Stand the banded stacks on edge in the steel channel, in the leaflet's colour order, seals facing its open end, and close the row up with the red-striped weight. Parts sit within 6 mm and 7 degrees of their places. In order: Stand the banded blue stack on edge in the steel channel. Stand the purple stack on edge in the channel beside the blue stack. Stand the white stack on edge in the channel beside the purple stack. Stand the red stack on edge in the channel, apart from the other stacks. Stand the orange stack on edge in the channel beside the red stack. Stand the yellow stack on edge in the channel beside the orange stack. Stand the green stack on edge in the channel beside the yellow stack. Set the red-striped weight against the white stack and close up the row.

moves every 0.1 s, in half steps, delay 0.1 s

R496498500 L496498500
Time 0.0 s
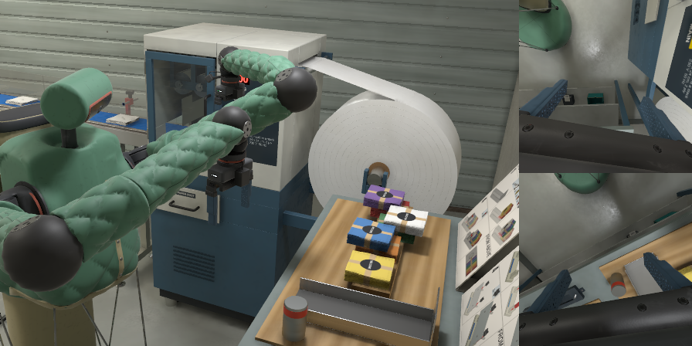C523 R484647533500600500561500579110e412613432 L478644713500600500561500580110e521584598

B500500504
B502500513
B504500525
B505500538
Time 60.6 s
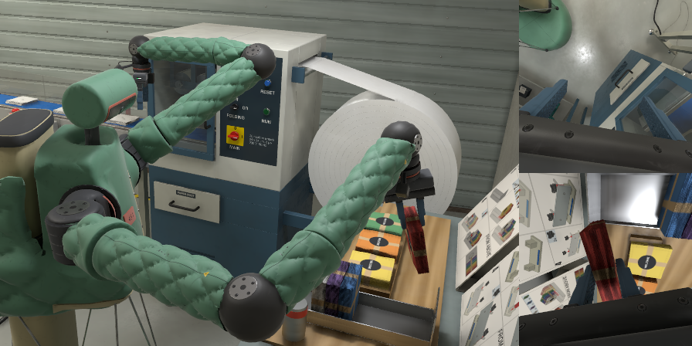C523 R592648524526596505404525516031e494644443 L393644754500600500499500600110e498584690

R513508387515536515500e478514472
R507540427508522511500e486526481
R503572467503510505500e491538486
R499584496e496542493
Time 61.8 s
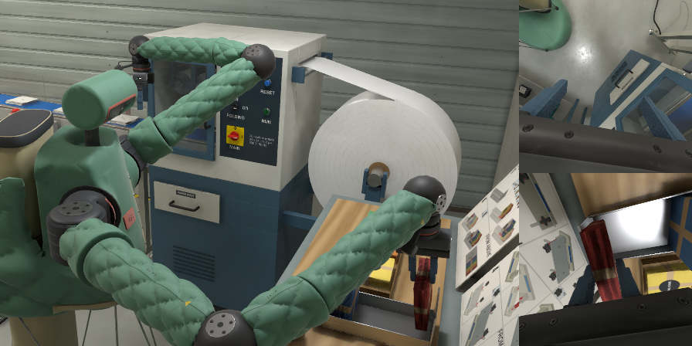C523 R594669504518598509409513539031e485656432 L393644754500600500499500600110e498585690

hold
R496496503
R497496505
hold
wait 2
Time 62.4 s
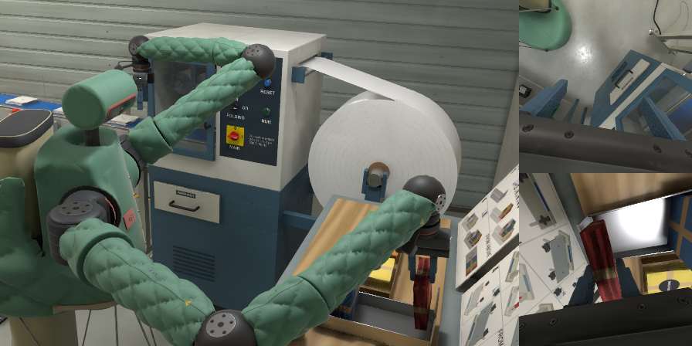C523 R594669504518598509409513539031e485656432 L393644754500600500499500600110e498585690

R498502502
R497510505
R496516503
R498520498
R496518493498500500500
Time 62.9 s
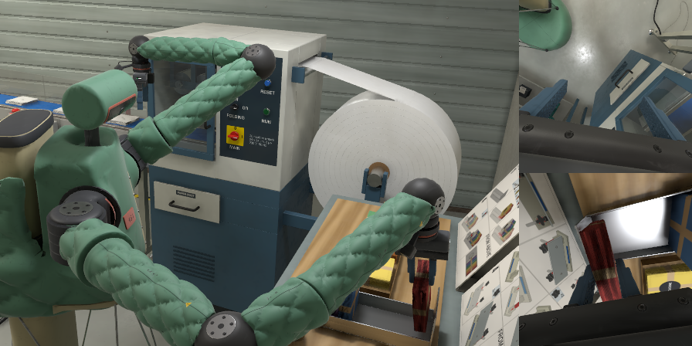C523 R594672505518598509409513539031e484657432 L393644754500600500499500600110e498585690

R496516489496500501500
R497512495494500501500
R501514504493500504500
R507520513485500505500
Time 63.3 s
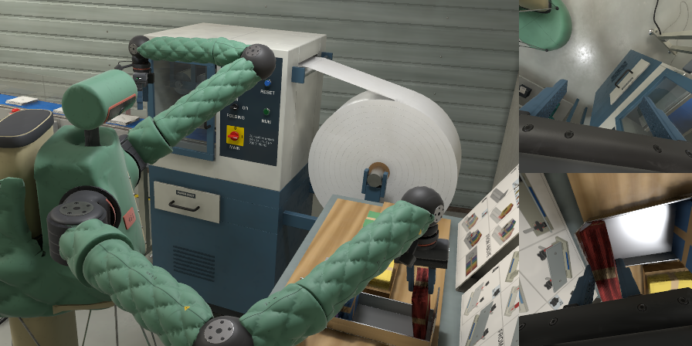C523 R594676503517598507409513538031e484658431 L393644754500600500499500600110e498585690

R512526516481500506500
R511526514485500505500
R508518511490500502500
R503510504
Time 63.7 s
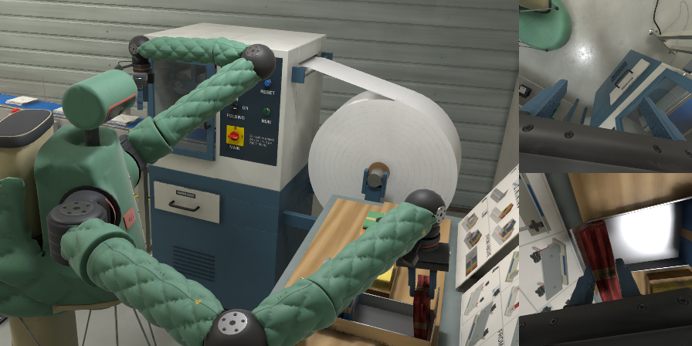C523 R596682505512599497408513537031e489658436 L393644754500600500499500600110e498585690

R498502502500500500510
R498498500502500500506
hold
R498498500500500500500
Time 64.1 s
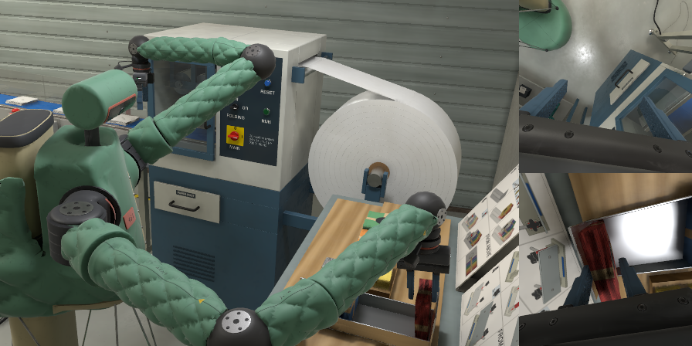C523 R597683506512599495408513537041e490659437 L393644754500600500499500600110e498585690

hold
hold
hold
R496482501
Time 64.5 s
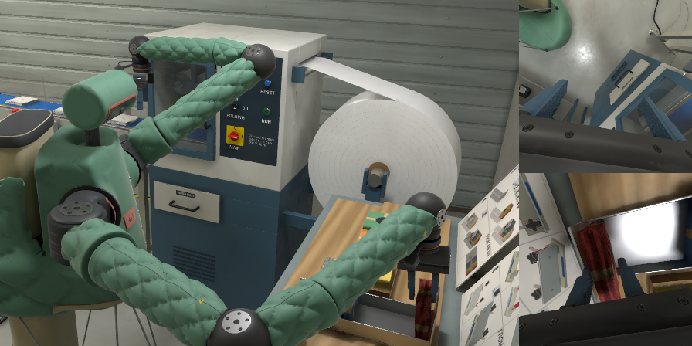C523 R597684506512599495408513537037e490659437 L393644754500600500499500600110e498585690

R495468503e511486512
R493448504e511474512
R488434509498496498538
R477434527492478493500
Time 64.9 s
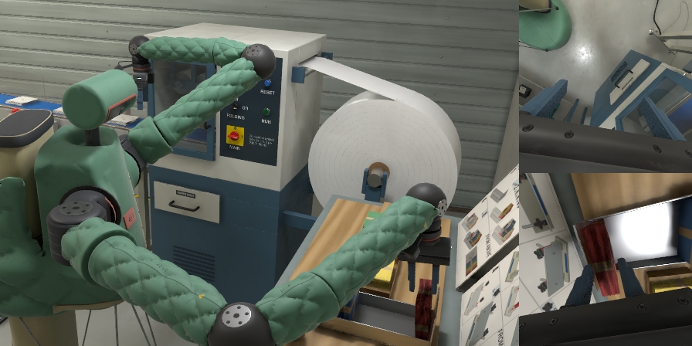C523 R596676506512599495408513537037e490656437 L393643754500600500499500600110e498585690

R470452549485458489500
R467466564481444486500
R464478573476436485500
R462488573474434485500
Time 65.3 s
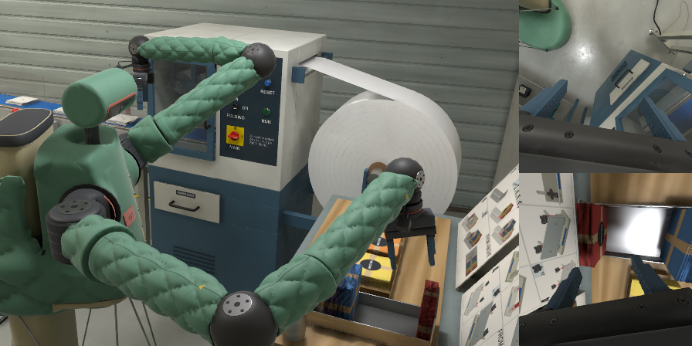C523 R590667517523597489403523504075e491651438 L393644754500600500499500600110e498584690

R463490575472434485500e514482519
R464492573471436488500
R467492574467436489500
R469496574465438489500
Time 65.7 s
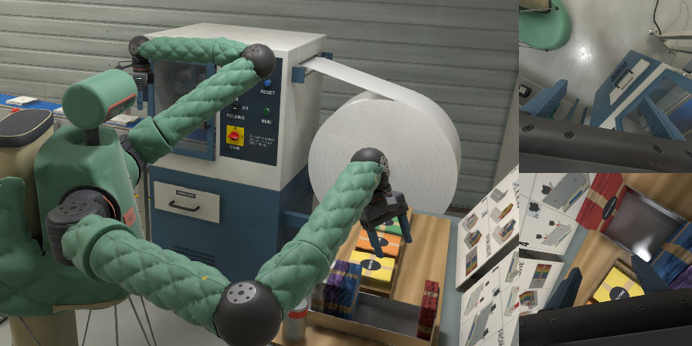C523 R584666533538591484416527454075e493647441 L393644754500600500499500600110e498585690

R470498572463440487500
R470502572459440488500
R472504571455442491500e527474539
R474508571453446491500e530472547
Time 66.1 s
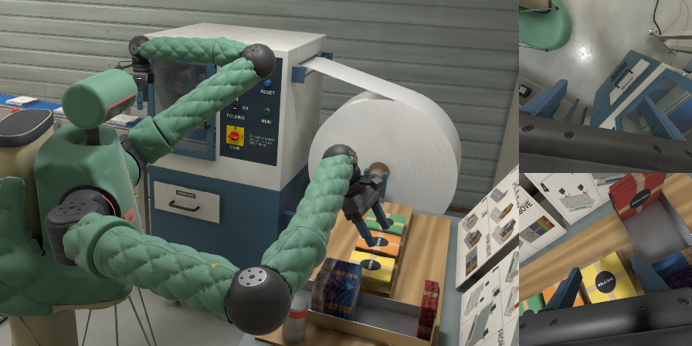C523 R578666548553582479447513416075e497643446 L393644754500600500499500600110e498585690

R476510568453448491500e528474545
R478516568451448492500
R480518568448450495500
R481520565446454495500
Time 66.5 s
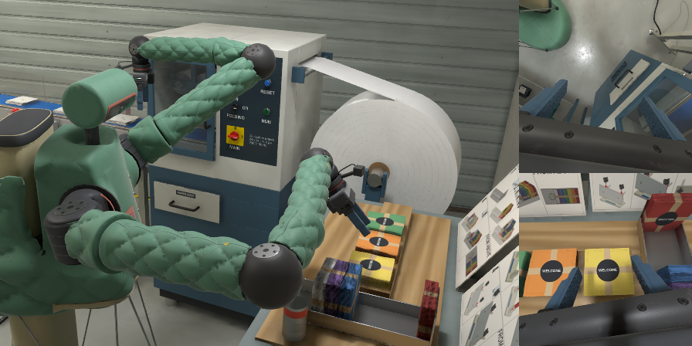C523 R574670563566570474482481403075e502636455 L393644754500600500499500600110e498584690

R483524567441454494500
R485528564442456496500
R487530564440460496500
R487532562440464496500e529460590
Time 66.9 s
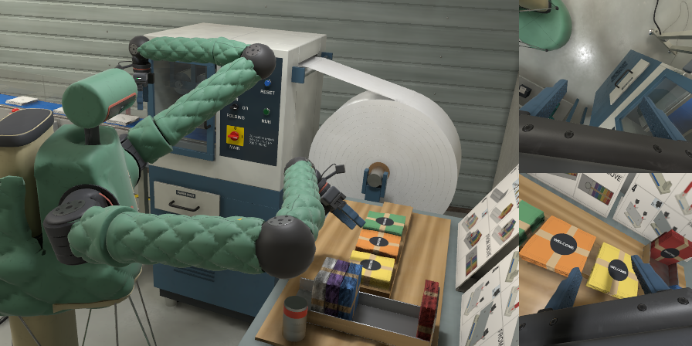C523 R572675578577557470511443419075e509629469 L393644754500600500499500600110e498584690

R487534564436466497500
R488534562436470497500
R490534559438472499500
R492528549449476499500
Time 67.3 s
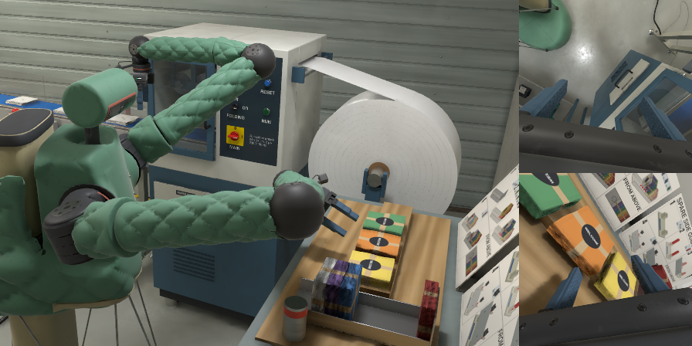C523 R570683591585541466525413458075e515620488 L393644754500600500499500600110e498584690

R492522539459480498500
R493514526471488498500
R495508515482492500500
hold
